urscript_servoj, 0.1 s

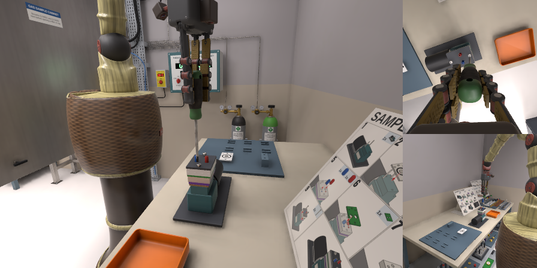R joints 53 16 29 82 0 53 -24, 398 -480 303, -1 1 -100, -48 -88 0, 30. Torso joints 412. Camera 426 -908 336, -4 96 -28, 100 3 -3
servoj([0.9182, 0.2837, 0.5129, 1.4363, -0.0021, 0.9178, -0.4145])
rq_move(197)
set_torso([0.412])

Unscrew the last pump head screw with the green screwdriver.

servoj([0.9189, 0.2815, 0.5131, 1.4393, 0.0066, 0.9176, 0.0941])
rq_move(255)
